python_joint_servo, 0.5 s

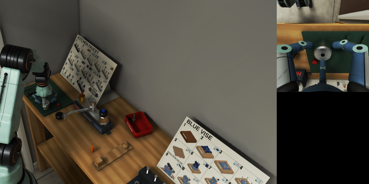R joints -43 21 110 -9 43 -10, 319 306 30, -1 -1 -100, 53 85 -1, 57, tips 0 -37 138, 32 18 138, -32 18 138. Torso joints 254. Base. Camera -189 -810 1125, 59 50 -63, 71 -70 11
arm.servo_j([-0.744, 0.365, 1.925, -0.154, 0.750, -0.166])
arm.gripper.move(0.057)
arm.move_thumb(0.000, -0.037, 0.138)
arm.move_index(0.032, 0.018, 0.138)
arm.move_middle(-0.032, 0.018, 0.138)
torso.move(0.254)
base.move(0.000, 0.000, 0.000)

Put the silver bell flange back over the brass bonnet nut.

arm.gripper.move(0.042)
arm.move_thumb(0.000, -0.032, 0.133)
arm.move_index(0.024, 0.014, 0.133)
arm.move_middle(-0.023, 0.014, 0.132)
